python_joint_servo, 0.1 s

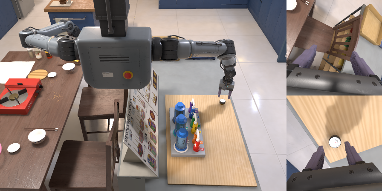R joints 64 69 -115 59 -42 15 103, 352 -661 92, -1 0 -100, 25 97 0, 57. L joints 76 63 -86 96 -48 -12 -46, 609 327 329, 52 -22 -83, 19 -91 36, 94. Torso joints 606. Base. Camera -1070 -200 1304, 76 6 -65, 6 -100 -2
right.servo_j([1.121, 1.203, -2.006, 1.025, -0.739, 0.255, 1.793])
right.gripper.move(0.057)
left.servo_j([1.327, 1.095, -1.499, 1.681, -0.835, -0.207, -0.799])
left.gripper.move(0.094)
torso.move(0.606)
base.move(0.000, 0.000, 0.000)

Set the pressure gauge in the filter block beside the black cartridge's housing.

right.servo_j([1.106, 1.193, -2.005, 1.011, -0.726, 0.262, 1.795])
